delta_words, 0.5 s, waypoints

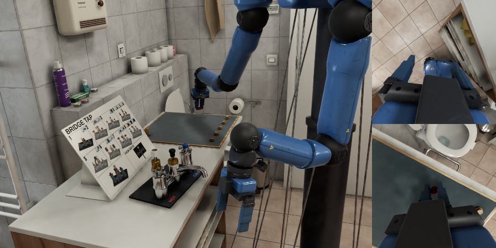R 35 618 1900, -10 94 33, 96 0 29, 20. L 85 561 763, -18 98 -9, -44 0 90, 94. Base. Camera 1564, -2 36 93, 100 7 0

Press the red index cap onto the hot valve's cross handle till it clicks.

R left 78 up 43 near 172 ccw 22 close 10 L near 1 tipaway 0 B500500500
